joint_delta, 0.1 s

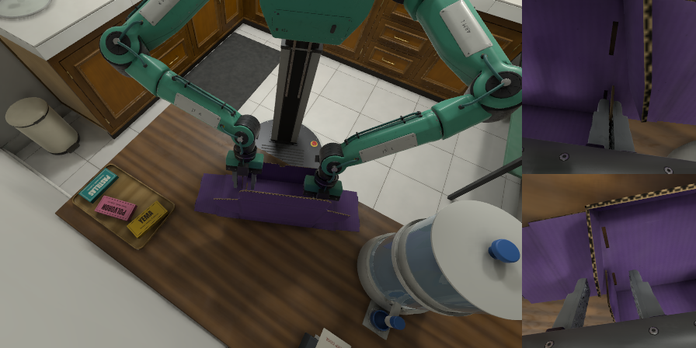R joints 71 37 -102 107 46 -68 81, 575 -139 65, 37 1 -93, -2 100 0, 47. L joints 82 26 -119 96 50 -55 89, 615 105 38, 39 -2 -92, 3 100 -1, 2. Torso joints 767. Base. Camera 910 -56 806, -46 -4 -89, -14 99 3

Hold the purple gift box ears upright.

R478506483519355511569501 L498500500499496502502499 T501 B500500500
